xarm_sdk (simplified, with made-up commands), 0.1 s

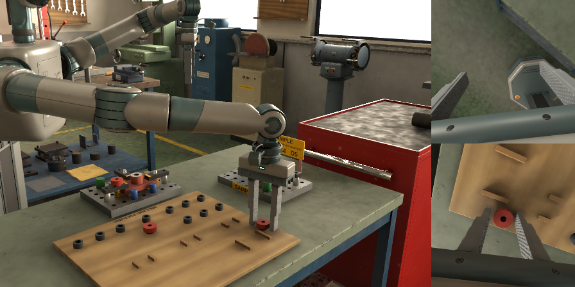R 788 -425 27, -1 0 -100, -84 54 0, 45. L 556 260 273, 0 0 -100, 0 -100 0, 128. Base. Camera 684 -1390 540, -2 95 -31, 100 2 1
right.set_servo_cartesian([787.6, -424.7, 26.9, 179.7, -0.1, -122.9])
right.set_gripper_position(298)
left.set_servo_cartesian([555.7, 259.6, 272.7, -180.0, 0.2, 0.0])
left.set_gripper_position(850)
base.move(0.0, 0.0, 0.0)

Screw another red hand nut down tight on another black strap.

right.set_servo_cartesian([787.4, -424.9, 26.9, 180.1, 0.1, -122.9])
right.set_gripper_position(152)
left.set_servo_cartesian([555.5, 259.6, 272.9, -180.0, 0.2, 0.0])
base.move(0.3, 0.0, 0.0)
